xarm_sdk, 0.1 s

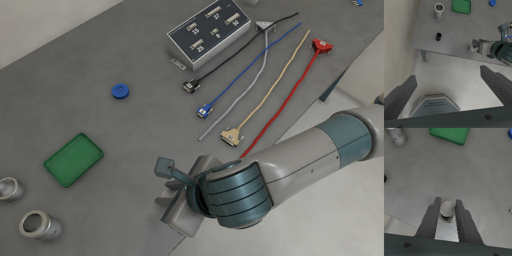R 654 -196 908, 50 3 -87, 7 -100 1, 29. L 465 39 1217, 38 -19 -90, 9 -97 24, 128. Camera 515 -87 1475, 28 -42 -86, -83 -55 0
right.set_servo_cartesian([654.3, -195.9, 908.0, 179.6, -30.1, 4.4])
right.set_gripper_position(191)
left.set_servo_cartesian([464.5, 39.1, 1216.6, 164.8, -20.8, 10.6])
left.set_gripper_position(850)

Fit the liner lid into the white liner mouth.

right.set_servo_cartesian([647.7, -198.8, 898.5, 179.9, -26.4, 4.2])
right.set_gripper_position(126)
left.set_servo_cartesian([464.5, 39.2, 1216.6, 164.8, -20.8, 10.6])
